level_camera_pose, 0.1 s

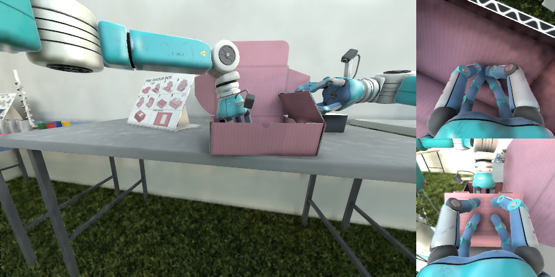R 246 -11 376, -99 13 3, 11 70 71, 30, tips 0 -21 123, 21 0 124, 0 23 123, -21 0 123. L 88 106 374, 26 96 -1, -45 11 -89, 1, tips 0 7 118, 6 0 120, 0 -7 120, -5 0 119. Base. Head 10 14. Camera 118, 0 25 97, 100 0 0
R561497344401513503511570571030t500500500i500500500m500500500r500500500 L522527343526596499455511411001t500500500i500500500m500500500r500500500 B500500500 E500500

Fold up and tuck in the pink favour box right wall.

R564502344401516503513570571024t500503500i496500499m500496500r503500500 L522530344526597498455510411000t500498500i492500495m500510495r507500496
